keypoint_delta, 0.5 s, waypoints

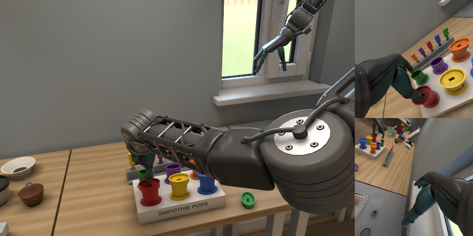R 386 275 1121, 0 100 0, -100 0 0, 96, tips 15 -12 123, 21 106 124, 4 106 125, -13 107 122. L -104 443 644, -2 100 6, 26 6 -96, 38, tips 15 -11 124, 15 -83 125, 7 -43 74, -10 -40 66. Base. Camera 568, -1 40 92, 100 4 0

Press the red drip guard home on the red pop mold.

R500500500 L507529493499500503500499504t500500500i500499500m500500500r500501499 B500500500
